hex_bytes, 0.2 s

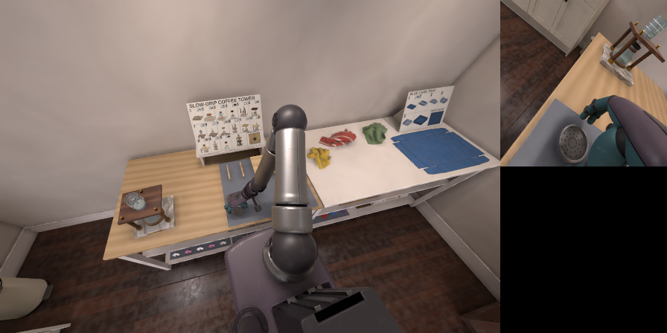R -68 868 358, 0 100 0, -98 0 -22, 70, tips 15 4 124, 23 89 125, 6 90 125, -10 40 66, -21 39 59. Base. Camera 920, 0 80 60, 100 0 0

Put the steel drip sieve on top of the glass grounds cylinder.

8038078868008008005DD8018658008007CF8007FF7C67FF80080E7E77FD7FF7E6800800800
